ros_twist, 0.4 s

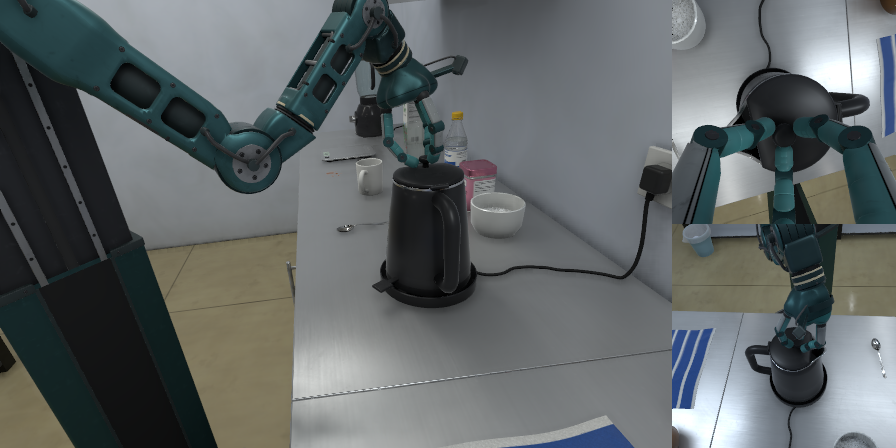R 321 466 245, 31 0 -95, 10 -99 3, 22, tips 0 -19 152, 17 10 152, -17 10 152. Camera 632 -101 436, -62 65 -43, 76 65 -10

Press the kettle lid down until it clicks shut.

twist: {linear: {x: -0.019, y: -0.020, z: 0.085}, angular: {x: 0.17, y: 0.01, z: 0.06}}
gripper: {position: 0.058}
thumb: {thumb_x: 0.000, thumb_y: -0.050, thumb_z: 0.003}
index: {index_x: 0.045, index_y: 0.025, index_z: 0.001}
middle: {middle_x: -0.042, middle_y: 0.024, middle_z: 0.003}
